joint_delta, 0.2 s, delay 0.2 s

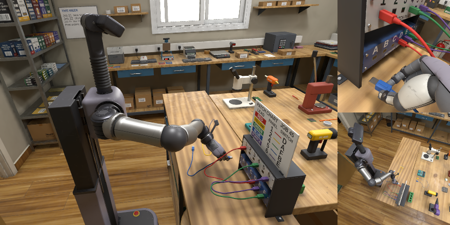R joints 93 36 66 101 44 88 -14, 574 -145 81, 53 10 -84, 18 -98 0, 3, tips 15 28 104, 13 51 105, 5 37 53, -9 37 47. Torso joints 839. Base. Camera 251 -867 737, 8 88 -47, 99 -11 -4

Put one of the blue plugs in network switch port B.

R503546488435518484498497t499508498i501493498m500500500r500499500 B500500500
